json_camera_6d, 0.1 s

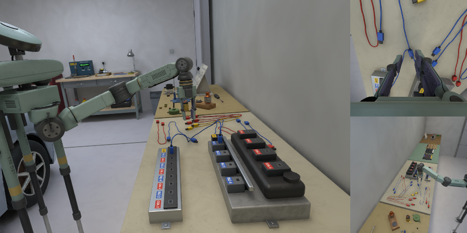R 66 -3 1111, 9 97 23, 98 -13 17, 31. Base. Camera 447, -8 -95 -29
{"arm": {"position": [0.066, -0.003, 1.111], "rotation": [-0.192, -0.212, 0.958, 0.977, -0.134, 0.166], "gripper": 0.031}, "base": [0.000, 0.000, 0.000]}

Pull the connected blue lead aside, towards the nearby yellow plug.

{"arm": {"position": [0.066, 0.022, 1.126], "rotation": [-0.318, -0.087, 0.944, 0.939, -0.171, 0.300], "gripper": 0.031}, "base": [0.000, 0.000, 0.000]}
